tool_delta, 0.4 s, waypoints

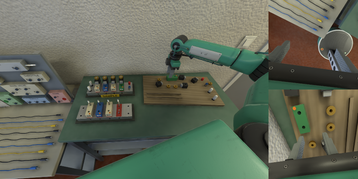R 244 465 553, 0 100 -1, 0 -1 -100, 44. L -533 272 77, 0 100 0, 94 0 34, 110. Base. Head -20 49. Camera 561, 0 75 66, 100 0 0

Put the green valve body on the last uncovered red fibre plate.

R538474523501500494500 L500500500 B500500500
